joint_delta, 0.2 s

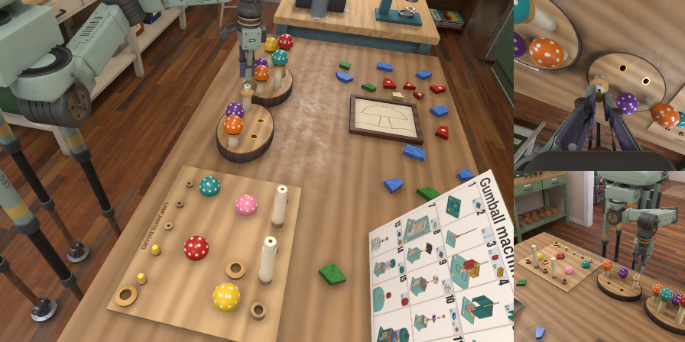R joints -90 105 77 94 74 102 151, 614 335 168, 0 0 -100, 37 -93 0, 11. Torso joints 590. Base. Camera 759 -581 689, -7 70 -71, 99 15 5

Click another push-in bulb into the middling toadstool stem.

R499495505505505495498489 B500500500
